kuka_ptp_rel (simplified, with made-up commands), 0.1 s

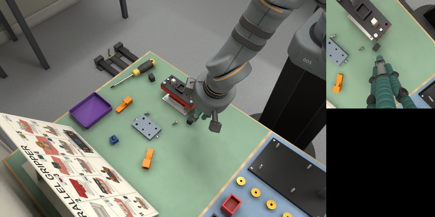R joints -21 53 33 125 -47 28 90, 440 -181 99, -9 -25 -96, -100 5 8, 19. Torso joints 749. Base. Camera 840 80 809, -40 -41 -82, -69 72 -3

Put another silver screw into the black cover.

PTP_REL {A1 -4.96, A2 8.99, A3 1.89, A4 -2.33, A5 -4.61, A6 -5.09, A7 6.23}
